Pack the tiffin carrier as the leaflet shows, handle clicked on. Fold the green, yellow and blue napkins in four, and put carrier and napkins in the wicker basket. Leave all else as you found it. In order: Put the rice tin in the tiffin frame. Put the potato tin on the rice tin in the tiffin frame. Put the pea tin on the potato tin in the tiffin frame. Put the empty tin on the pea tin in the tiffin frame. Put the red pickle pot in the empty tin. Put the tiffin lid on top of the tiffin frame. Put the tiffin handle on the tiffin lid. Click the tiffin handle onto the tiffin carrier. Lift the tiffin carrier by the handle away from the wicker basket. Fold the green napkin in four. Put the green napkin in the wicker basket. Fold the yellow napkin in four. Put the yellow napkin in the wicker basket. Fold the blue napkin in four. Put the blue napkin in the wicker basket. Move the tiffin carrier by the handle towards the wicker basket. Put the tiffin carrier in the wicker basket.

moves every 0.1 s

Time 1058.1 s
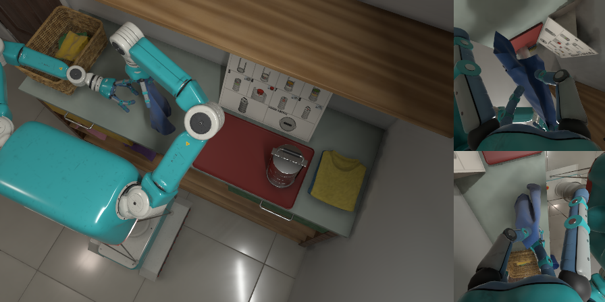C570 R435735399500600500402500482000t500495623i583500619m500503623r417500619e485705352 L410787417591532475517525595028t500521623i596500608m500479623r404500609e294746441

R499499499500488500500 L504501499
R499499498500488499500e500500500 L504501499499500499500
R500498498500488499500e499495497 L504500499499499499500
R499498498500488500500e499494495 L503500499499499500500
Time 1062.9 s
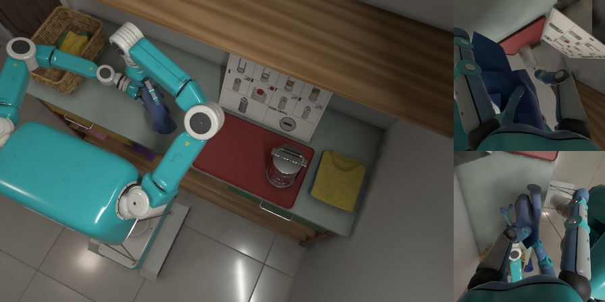C570 R435735399500600500413500451000t500495623i583500619m500503623r417500619e484705352 L434792416589531466526527593028t500521623i596500608m500479623r404500609e317755443

L505501498
L504500498
L503499498
hold
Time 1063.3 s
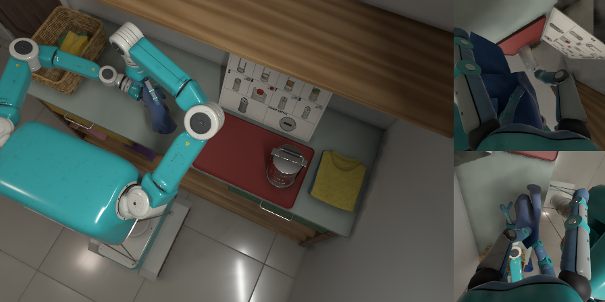C570 R435735399500600500413500451000t500495623i583500619m500503623r417500619e484705352 L436793416589531466526527593028t500521623i596500608m500479623r404500609e319756443

L500499499
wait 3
Lt500496500m500505500
hold
Lt500496500m500506500
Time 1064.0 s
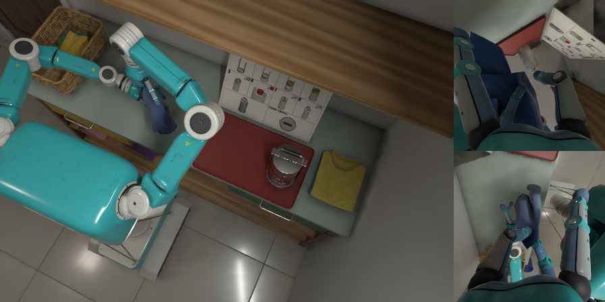C570 R435735399500600500413500451000t500495623i583500619m500503623r417500619e484705352 L436793416589531466526527593021t500517623i596500608m500482624r404500609e319756443

Lt500496500m500506499
Lt500496500m500506499
Lt500496500m500506500
Lt500496500
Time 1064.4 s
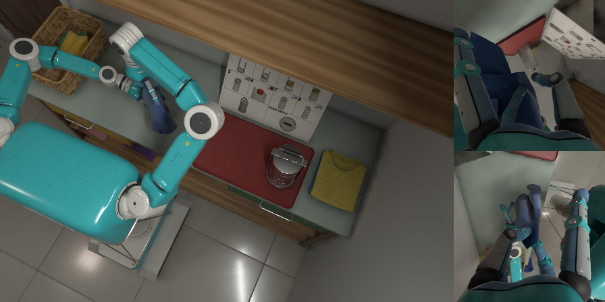C570 R435735399500600500413500451000t500495623i583500619m500503623r417500619e484705352 L436793416589531466526527593011t500513623i596500608m500488623r404500609e319756443

Lt500496500m500505500
Lt500495500m500506500
Lt500495500m500506500
Lt500495500m500506500
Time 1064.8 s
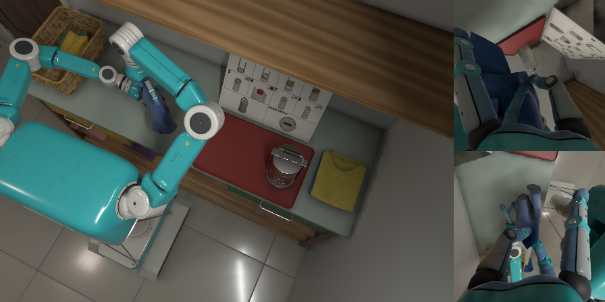C570 R435735399500600500413500451000t500495623i583500619m500503623r417500619e484705352 L436793416589531466526527593000t500508623i596500608m500494624r404500609e319756443

Lt500495500m500505500
Lt500494500m500508501
Lt500493499
Lt500492498
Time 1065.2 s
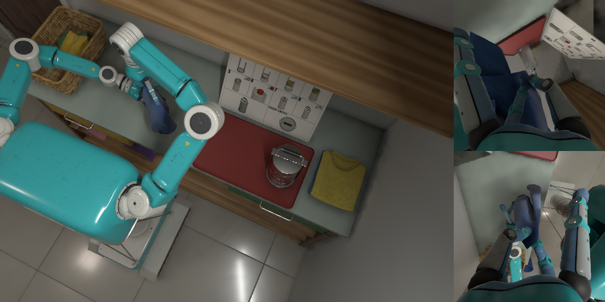C570 R435735399500600500413500451000t500495623i583500619m500503623r417500619e484705352 L436793416589531466526527593000t500507626i596500608m500494628r404500609e319756443

Lt500485491i498500502m500523488r501500501
Lt500475482i496500504m500538473r504500503
Lt500468474i495500504m500548458r505500504
Li495500504r505500504
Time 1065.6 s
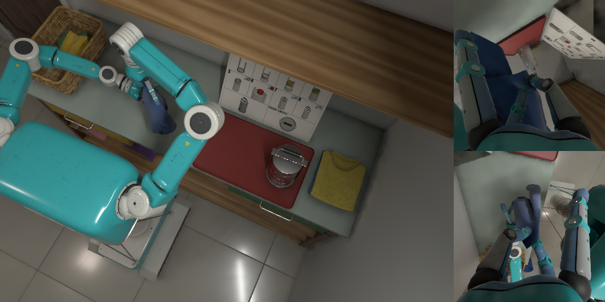C570 R435735399500600500413500451000t500495623i583500619m500503623r417500619e484705352 L436793416589531466526527593000t500507626i592500612m500497627r408500612e319756443

Li495500504r505500504
Li495500504m500545459r505500504
Li494500504r506500504
Li494500504r506500504
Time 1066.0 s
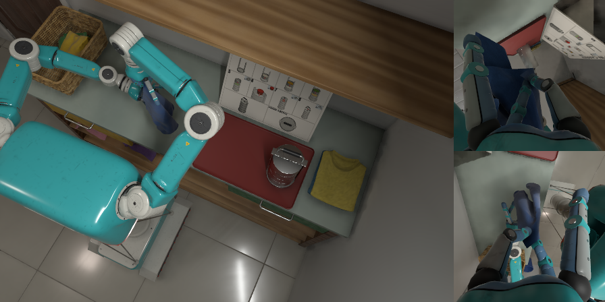C570 R435735399500600500413500451000t500495623i583500619m500503623r417500619e484705352 L436793416589531466526527593000t500507626i586500616m500497627r413500616e319756443

Li495500503r506500504
Li495500503r506500503
Li495500503r505500503
hold
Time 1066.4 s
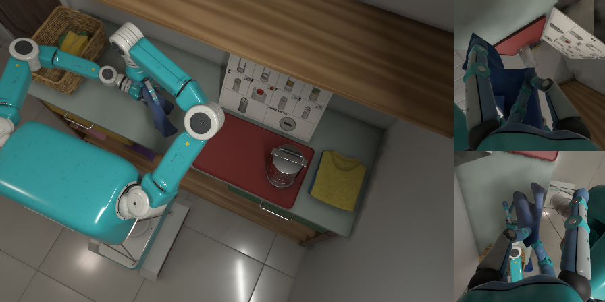C570 R435735399500600500413500451000t500495623i583500619m500503623r417500619e484705352 L436793416589531466526527593000t500507626i581500620m500497627r420500620e319756443

Lr504500502
Li498500501r502500501
hold
Lr502500500
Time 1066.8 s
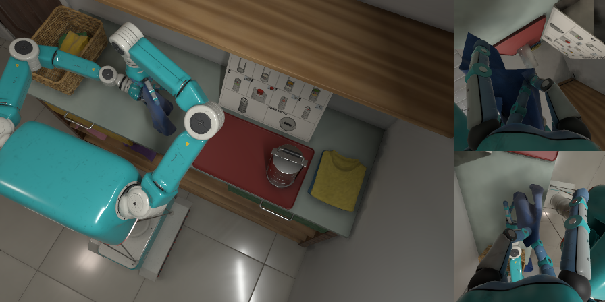C570 R435735399500600500413500451000t500495623i583500619m500503623r417500619e484705352 L436793416589531466526527593000t500507626i579500621m500497627r422500621e319756443

hold
Li499500500r502500501
Lt500467473
Li499500500
